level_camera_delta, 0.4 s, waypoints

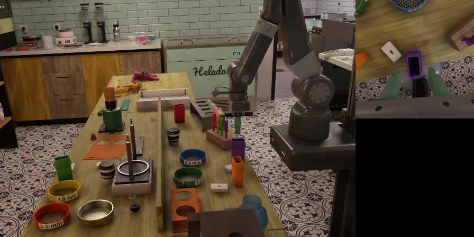R 213 510 1274, 0 100 0, 13 0 99, 48. Base. Camera 657, -1 34 94, 100 4 0

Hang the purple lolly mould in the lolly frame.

R502550498499500500500 B500500500
